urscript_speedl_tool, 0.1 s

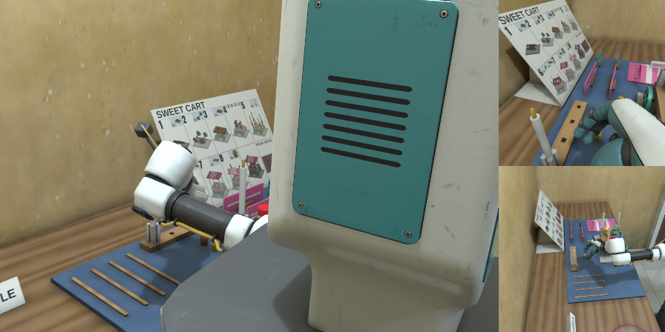R -156 469 1038, -47 79 39, 65 1 76, 40, tips 15 19 124, 24 74 126, 6 75 125, -10 40 66, -22 39 59. Base. Camera 617, 1 34 94, 100 -3 0

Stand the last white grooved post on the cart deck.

speedl(in_tool([-0.020, 0.042, 0.153, -0.04, 0.06, -0.04]), a=5)
rq_move(148)
set_thumb([0.000, 0.000, 0.000])
set_index([0.000, 0.000, 0.000])
set_middle([0.000, 0.000, 0.000])
set_ring([0.000, 0.000, 0.000])
set_little([0.000, 0.000, 0.000])
set_base([0.000, 0.000, 0.00])
